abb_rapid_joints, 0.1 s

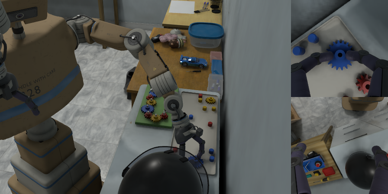R joints 167 12 -146 85 -85 72 37, 344 -278 357, 0 0 -100, 0 100 0, 126, tips 0 -74 146, 0 74 147. L joints 99 5 -127 50 -40 6 -135, 655 164 14, 52 -10 -85, -20 -98 -1, 21, tips 0 19 130, 0 -18 130. Torso joints 433. Base. Camera 921 -544 856, -45 66 -60, 83 56 0
T_ROB_R: MoveAbsJ [167.4,11.6,-145.7,85.3,-85.0,72.1,37.1], vmax, fine, tool0;
T_ROB_R: g_MoveTo 126.1;
T_ROB_R: Set_thumb [0.0,-74.4,146.1];
T_ROB_R: Set_index [0.0,73.6,146.7];
T_ROB_L: MoveAbsJ [98.5,5.1,-126.8,49.6,-39.8,5.9,-135.5], vmax, fine, tool0;
T_ROB_L: g_MoveTo 20.6;
T_ROB_L: Set_thumb [0.0,18.9,129.9];
T_ROB_L: Set_index [0.0,-18.2,130.2];
Set_torso [432.9];
Set_base [0.0,0.0,0.0];

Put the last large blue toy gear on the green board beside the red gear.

T_ROB_L: MoveAbsJ [98.1,4.9,-126.9,49.1,-39.5,5.9,-135.6], vmax, fine, tool0;
T_ROB_L: g_MoveTo 14.4;
T_ROB_L: Set_thumb [0.0,17.3,129.8];
T_ROB_L: Set_index [0.0,-13.2,130.2];
Set_base [0.1,-0.1,0.0];
